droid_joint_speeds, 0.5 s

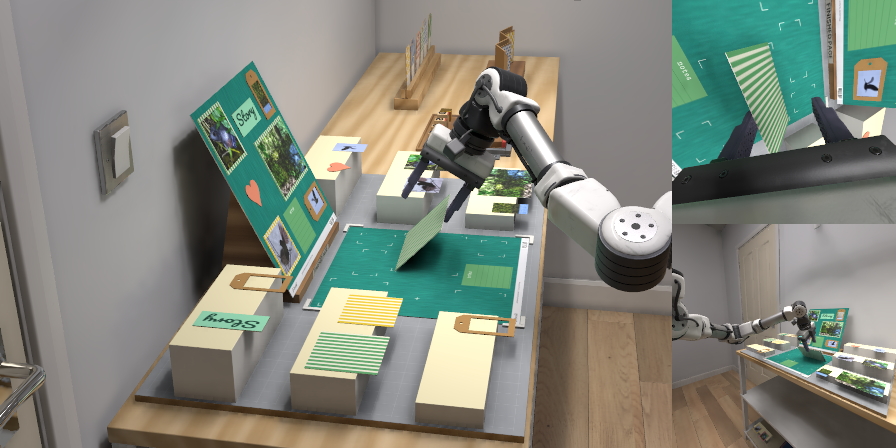R joints -33 72 73 109 128 95 35, 802 -167 106, 49 -9 -87, 85 -15 50, 67. Torso joints 613. Base. Camera 870 1349 746, 5 -91 -41, -100 -4 -3

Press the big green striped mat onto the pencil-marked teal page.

[0.03, -0.01, 0.00, -0.07, -0.12, 0.07, 0.02, 0.32, 0.000, 0.000, 0.000, 0.000]
